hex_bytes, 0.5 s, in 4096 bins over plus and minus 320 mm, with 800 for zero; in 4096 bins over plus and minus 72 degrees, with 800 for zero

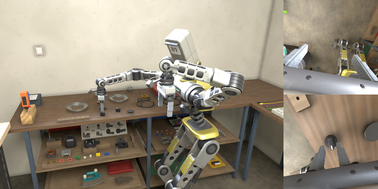R -295 734 1634, 0 100 0, -11 0 99, 28. L 110 445 996, 0 100 0, -26 0 96, 110. Base. Camera 789, 0 35 94, 100 -1 0

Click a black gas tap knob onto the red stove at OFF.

7FF801861800800825BE3800800800800800800000800800800
